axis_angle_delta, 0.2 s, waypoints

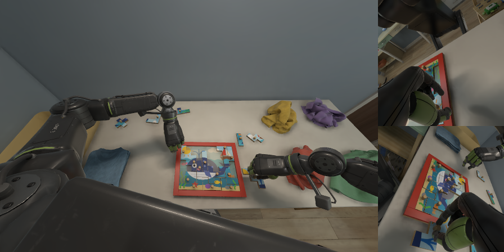R 285 -207 82, 0 0 -100, 1 100 0, 2, tips 15 33 124, 16 56 125, 7 44 71, -10 40 63, -21 39 57. L 336 157 71, 1 -2 -100, 89 46 0, 14, tips 15 -27 125, 15 -67 126, 6 -44 74, -10 -40 66, -21 -39 60. Base. Camera 92 17 606, 57 14 -81, 24 -97 0

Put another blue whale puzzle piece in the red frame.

right position: 1.5 6.0 0.0; rotation: 0.35 -0.28 0.90 0.5; gripper: 0.0; thumb: 0.0 0.2 -0.1; index: 0.0 -0.2 -0.1; middle: 0.0 0.0 0.0; ring: 0.0 0.0 0.1; little: 0.0 0.0 0.0
left position: 4.8 4.1 -0.1; rotation: 0.00 0.01 1.00 14.5; gripper: 1.4; thumb: 0.0 0.0 0.0; index: 0.0 0.0 0.0; middle: 0.0 0.0 0.0; ring: 0.0 0.0 0.0; little: 0.0 0.0 0.0
base: 0.0 0.0 0.0
